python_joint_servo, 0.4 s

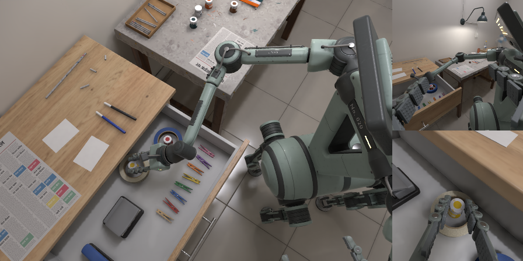R joints 76 24 -92 79 -154 65 83, 785 -100 65, 77 -13 -62, -16 -99 0, 30. L joints 21 53 29 114 -38 87 -18, 378 253 447, 8 -99 -7, -96 -10 25, 116. Torso joints 275. Camera 612 197 1065, -7 -36 -93, -98 19 0
right.servo_j([1.322, 0.413, -1.614, 1.379, -2.682, 1.129, 1.453])
right.gripper.move(0.030)
left.servo_j([0.366, 0.927, 0.500, 1.991, -0.662, 1.524, -0.307])
left.gripper.move(0.116)
torso.move(0.275)

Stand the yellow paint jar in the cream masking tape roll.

right.servo_j([1.297, 0.407, -1.620, 1.358, -2.707, 1.107, 1.466])
right.gripper.move(0.024)
